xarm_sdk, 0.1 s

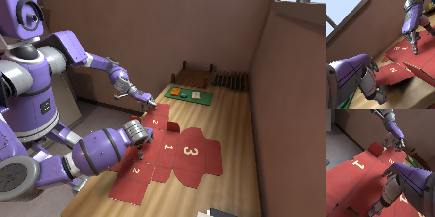R 512 -26 833, 1 1 -100, -3 100 1, 71, tips 16 -13 122, 16 103 125, 6 44 74, -10 41 66. L 488 191 870, 41 -1 -91, -88 25 -40, 28, tips 15 -18 106, 17 -77 107, 6 -44 74, -10 -40 66. Base. Camera 691 -450 1372, -16 79 -59, 98 19 -2
right.set_servo_cartesian([512.4, -25.5, 833.0, 179.3, 0.8, -178.5])
right.set_gripper_position(630)
right.move_thumb(15.8, -13.0, 122.4)
right.move_index(15.6, 102.5, 124.7)
right.move_middle(6.1, 43.8, 74.4)
right.move_ring(-10.1, 40.5, 65.9)
left.set_servo_cartesian([488.0, 190.8, 869.8, -156.4, 5.4, -103.3])
left.set_gripper_position(245)
left.move_thumb(15.1, -17.6, 106.3)
left.move_index(16.6, -76.8, 107.4)
left.move_middle(5.9, -43.6, 74.0)
left.move_ring(-9.9, -40.3, 66.1)
base.move(0.0, 0.0, 0.0)

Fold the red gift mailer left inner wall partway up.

right.set_servo_cartesian([508.1, -27.4, 816.9, 180.1, 0.0, -177.8])
right.set_gripper_position(497)
right.move_thumb(16.7, -5.2, 124.4)
right.move_index(19.4, 91.5, 127.6)
right.move_middle(6.2, 43.4, 74.7)
right.move_ring(-10.1, 40.5, 65.8)
left.set_servo_cartesian([491.6, 180.3, 885.4, -153.0, 10.2, -103.3])
left.set_gripper_position(226)
left.move_thumb(15.8, -18.5, 105.3)
left.move_index(16.6, -76.9, 107.5)
left.move_middle(6.0, -43.7, 74.1)
left.move_ring(-9.9, -40.3, 66.2)
base.move(0.1, 0.2, 0.0)
